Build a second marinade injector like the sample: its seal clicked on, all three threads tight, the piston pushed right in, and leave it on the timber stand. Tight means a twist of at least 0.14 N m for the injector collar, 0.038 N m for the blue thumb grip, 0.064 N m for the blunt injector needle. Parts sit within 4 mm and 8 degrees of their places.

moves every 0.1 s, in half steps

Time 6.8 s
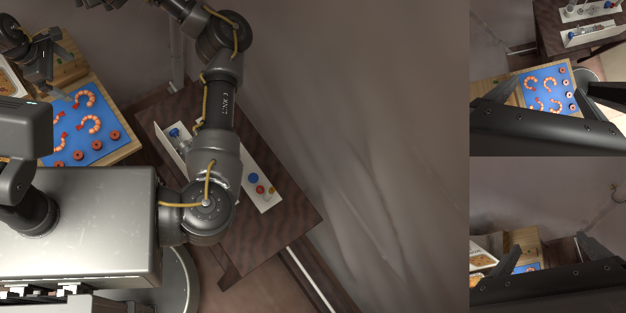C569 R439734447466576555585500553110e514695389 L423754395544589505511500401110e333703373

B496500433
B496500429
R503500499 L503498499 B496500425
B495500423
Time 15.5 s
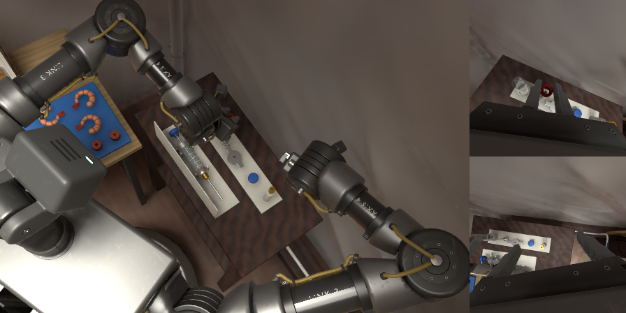C569 R570745334524591534582500443110e591660269 L526768382547573550573500432025e460689390

L501512498e510496494
L501526498e516492489
L501542498
L499556497499500502500
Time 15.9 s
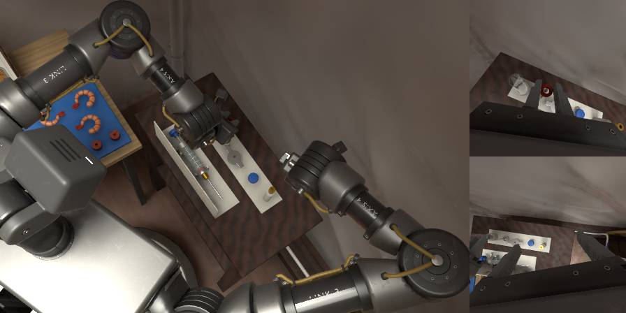C569 R570745334524591534582500443110e592660269 L526775381547573550573500432025e462689388

L498580499
L499600502e494584499
L500604500
L497592501
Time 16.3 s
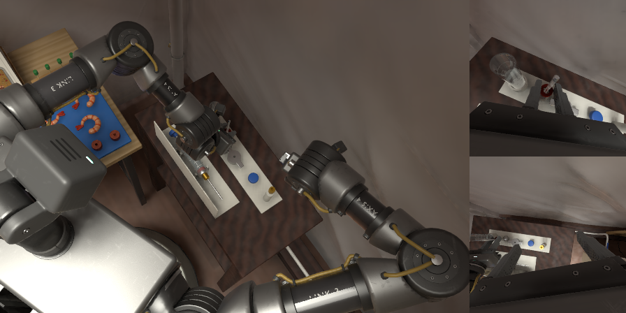C569 R570745334524591534582500443110e592660269 L526795382546574550573500432025e462705387

L498566499
L498540499
L500518500
hold
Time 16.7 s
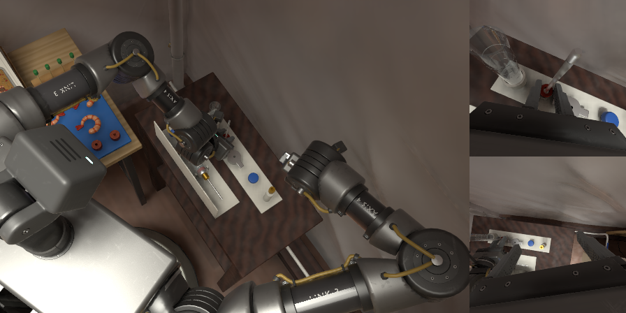C569 R570745334524591534582500443110e592660269 L526803382546573550573500432025e461712386

hold
hold
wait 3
L499506497
L499512497
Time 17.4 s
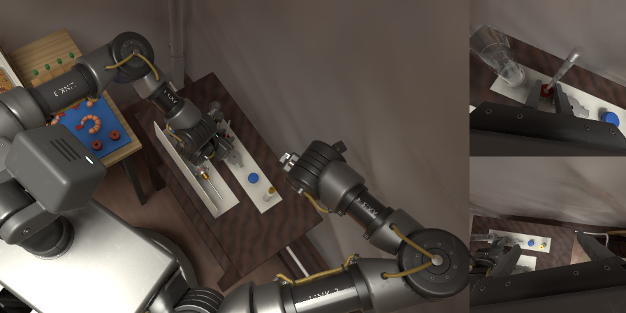C569 R570745334524591534582500443110e592660269 L526804382546573550573500432025e461712386

L499516497
L500514500
L500514500
L498516499e493518500
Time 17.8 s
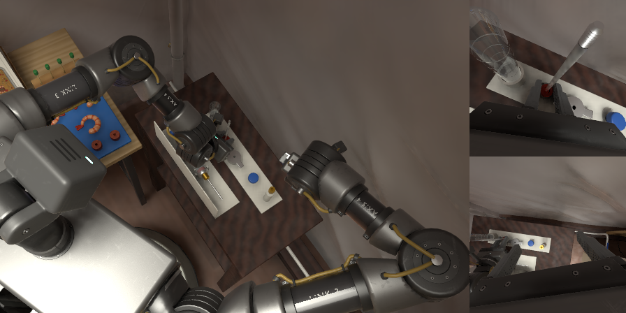C569 R570745334524591534582500443110e592660269 L526807382546573550573500432025e461714385

L498514499e489522503
L499514497e490520501
hold
L498512499497500501500
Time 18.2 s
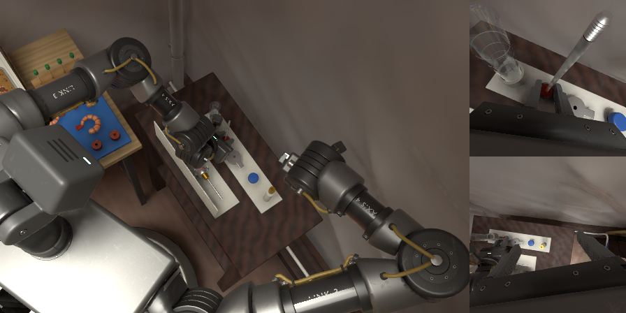C569 R569745334524591534582500443110e592660269 L526807382547572551573500432025e459717386

L500506500
L500498500
L500494500
L499490497
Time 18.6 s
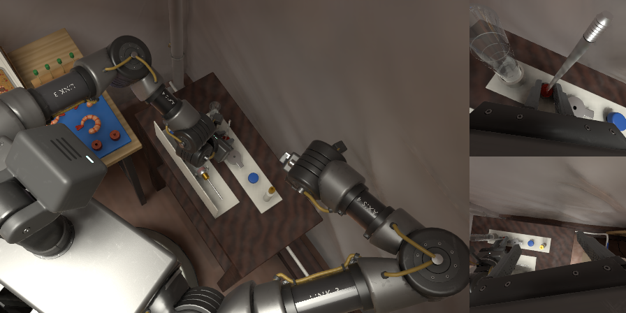C569 R570745334524591534582500443110e592660269 L526806382546573550573500432025e459717386

L499490497
hold
L500498500
hold
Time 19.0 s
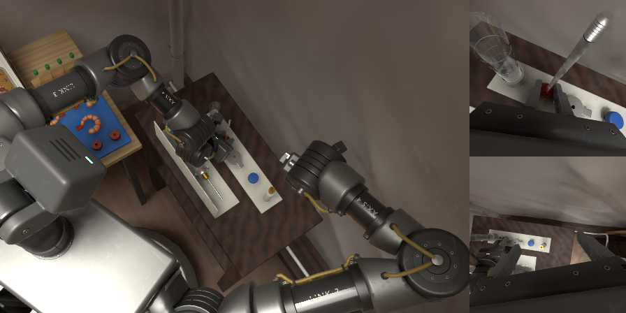C569 R570745334524591534582500443110e592660269 L526805381547573550573500432025e459716387

hold
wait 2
L500504500
L500508500
L500510500
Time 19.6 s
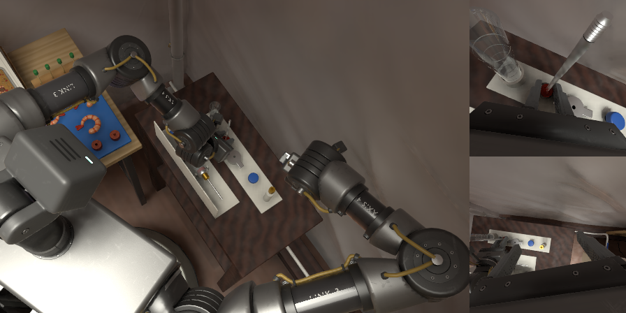C569 R570745334524591534582500443110e592660269 L526806381546573550573500432025e459716386

L500506500500500500515
L498504499500500500506
hold
L500502500
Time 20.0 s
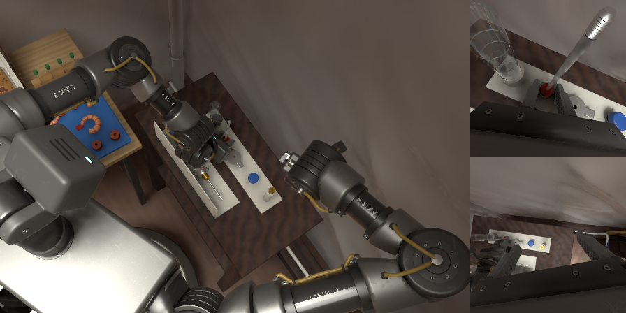C569 R570745334524591534582500443110e592660269 L526807381547573550573500432031e459717386

L498496499
L486476485
R495500504500502500460 L471454471500504500500
R475508522495504504460 L459444471504518498500
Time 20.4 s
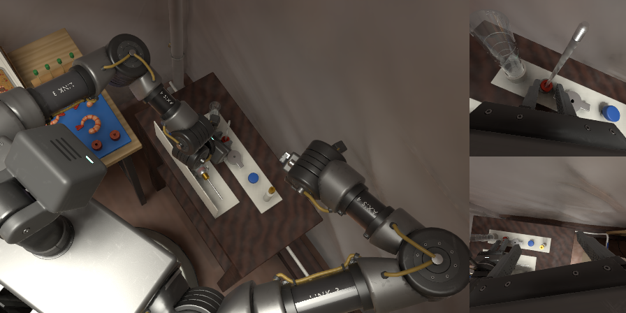C569 R570745334524591534582500442110e591660270 L523803378547573549573500431031e458716388

R453518544489506507460 L453444481505532496521
R438524561484506511460 L454456496503540495500
R432526567483508513460 L456466504504544493500e420436569
R432526564483508513460 L459468503504548493500e399450568
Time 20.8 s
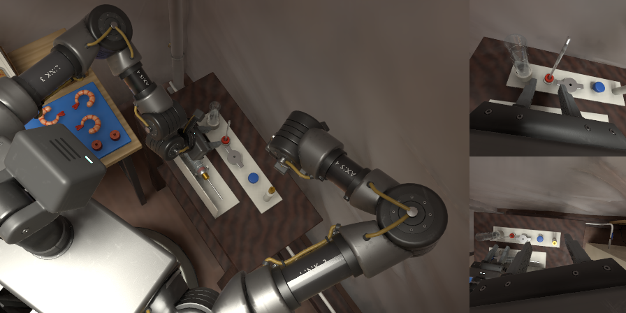C569 R558750345519595524579500438057e584660289 L514793376561570537552500414050e447704399

R433524562486508512473 L461466503502548492500e384472561
R430524563485508514500 L465466507502548489500e367498556
R426526570484508516500 L471470518502550485500e354522546
R422530577482510515500 L476474528502554480500e353534531
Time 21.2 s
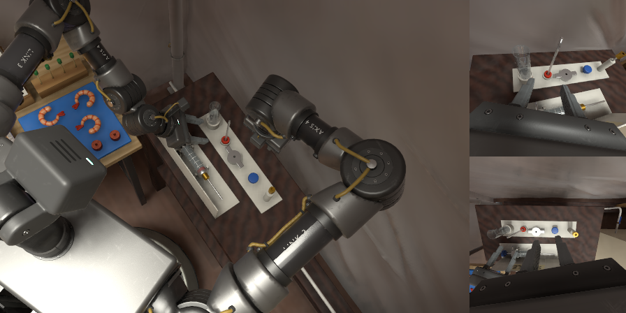C569 R544755359510599511575500433030e572664308 L507787378575565515520500402052e421702411

R422534577484510516500 L486480538503554476500e366536518
R425538574487508513500 L492486549500552472500e388540505
R441544565492504509500 L494490550498552473500e413542497
R458546552 L494492550496552472500e448534494
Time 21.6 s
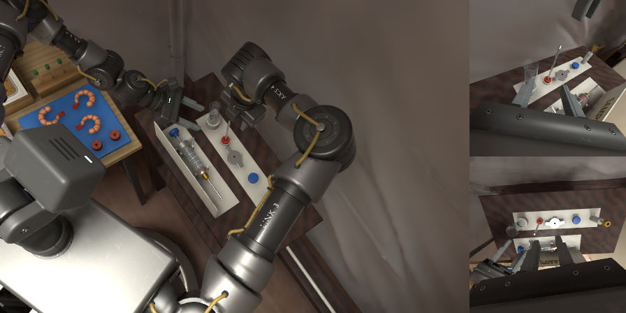C569 R528763375500600500571500429030e556672325 L505784387585551484482500402052e398710413

R474536536 L493494551493550473500e485532494
R488522521 L497498547490546471500
R497510510 L507510539484536467500
L517524526481526465500
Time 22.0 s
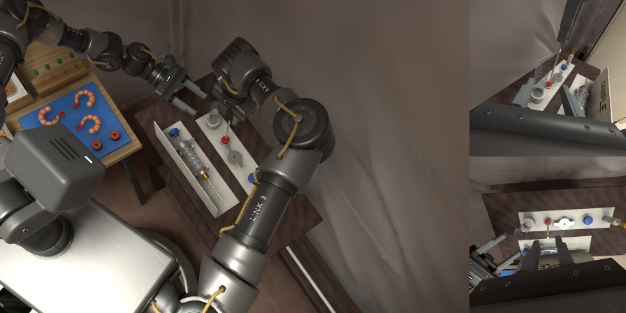C569 R525769380500600500571500429030e550676329 L505784397583530454452500413052e399719410

L528528507482514468500
L537526492487506476500
L543520479
L543510474498498496500
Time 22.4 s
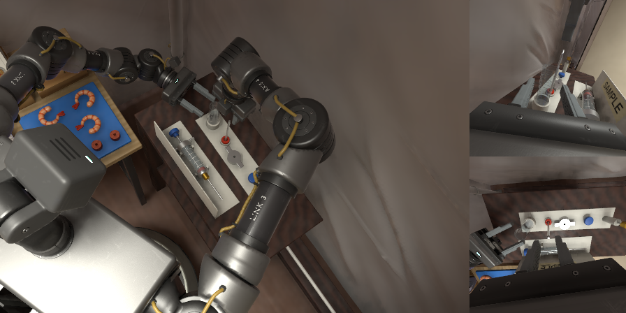C569 R525769381500600500571500429030e551676329 L512789396583511445445500416052e409737402

L537506478
L526504483
L512502491
hold
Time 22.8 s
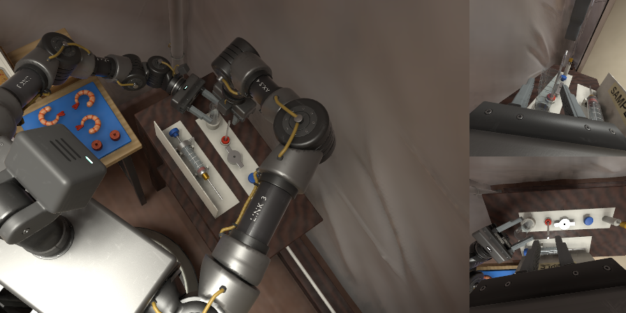C569 R525769381500600500571500429030e551676329 L517790393584510446446500416052e413739400

hold
hold
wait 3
R499518497
R499538497
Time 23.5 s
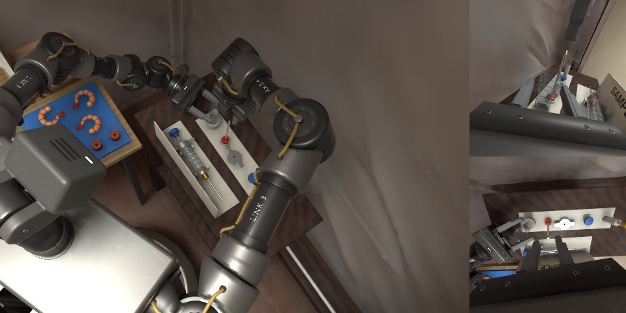C569 R525770380500600500571500429030e551677330 L517790393584510446446500416052e413739400

R499548497
R500542500
R500532500
R500520500500500500500
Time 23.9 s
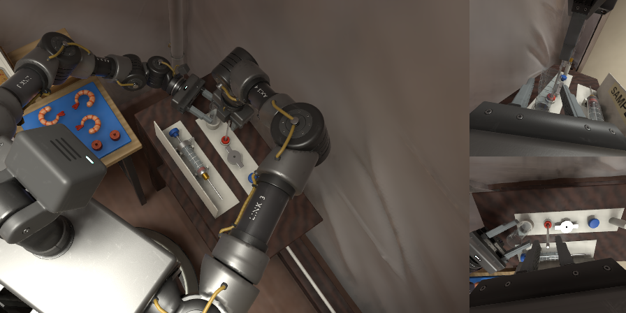C569 R525779380500600500571500429030e550683331 L517790393584510446446500416052e413739400

R499510497
hold
hold
R500500500500500500470
hold
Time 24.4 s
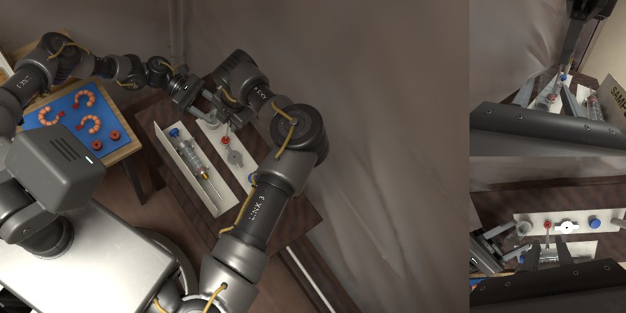C569 R525780380500600500571500429030e550684331 L517790393584510446446500416052e413739400

hold
hold
hold
hold
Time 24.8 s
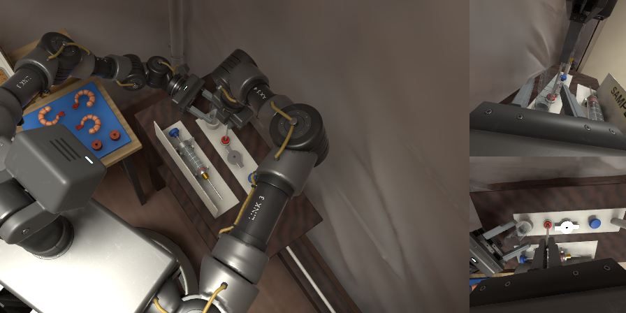C569 R524780380500600500571500429005e550684331 L517790393584510446446500416052e413739400

R500494500
R500470500
R500440500
R497412505
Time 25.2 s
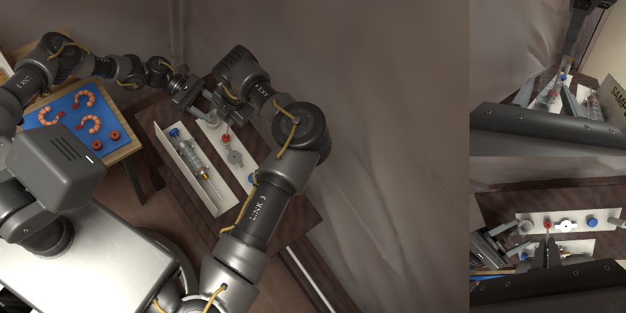C569 R525774380500600500571500429005e551680330 L517790393584510446446500416052e413739400

R491398511
R489400514e473428498
R487410518e465424496
R486426524e458438500
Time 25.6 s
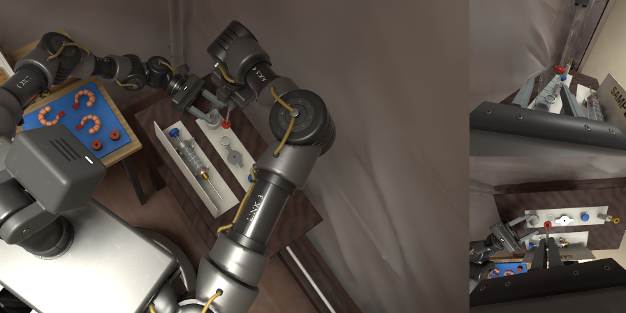C569 R523754383500600500571500429005e546665329 L517790393584510446446500416052e413739400

R480448530
R472474539
R468496546
R472506539
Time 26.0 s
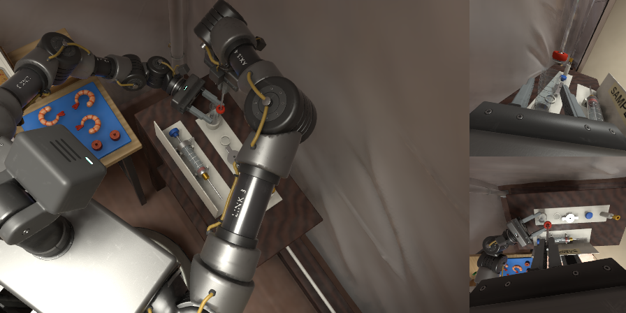C569 R517747391500600500571500429005e535662333 L517790393584510446446500416052e413739400

R479504527
R490502513
hold
L501500498
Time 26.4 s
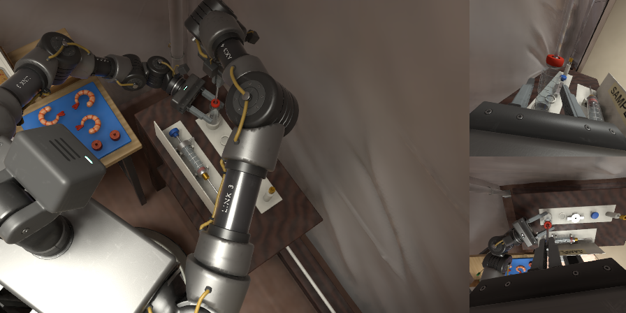C569 R515748395500600500571500429005e529664335 L517790393584510446446500416052e413739400

hold
hold
hold
hold
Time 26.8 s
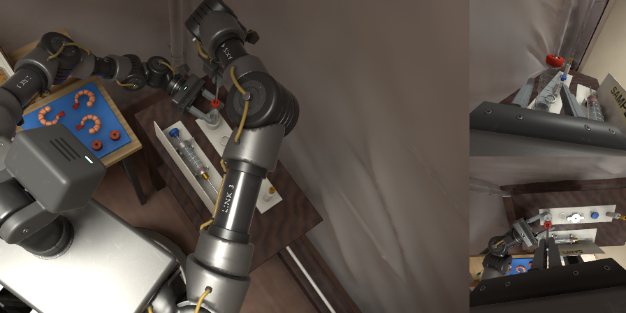C569 R515748395500600500571500429005e529664335 L517790393584510446446500416052e413739400

R501508498
R501518498
R500526500
R500530500
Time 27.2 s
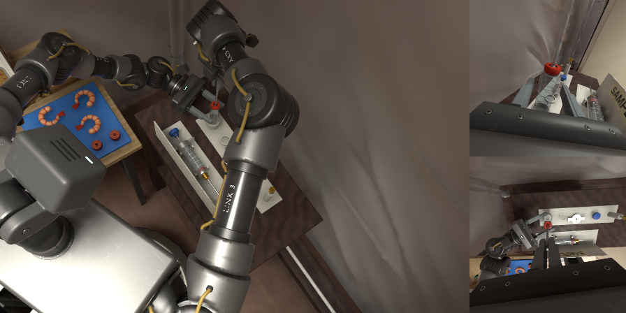C569 R515752395500600500571500429005e530666336 L517790393584510446446500416052e413739400

R500544500
R501562498
R500576500
R500580500
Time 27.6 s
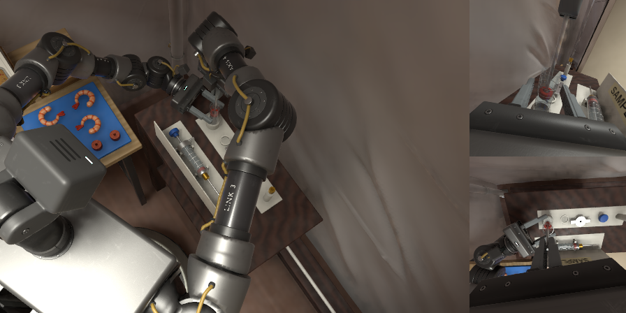C569 R515766395500600500571500429005e531674337 L517790393584510446446500416052e413739400

R500570500
R501554498
R501534498
R500520500500500500515
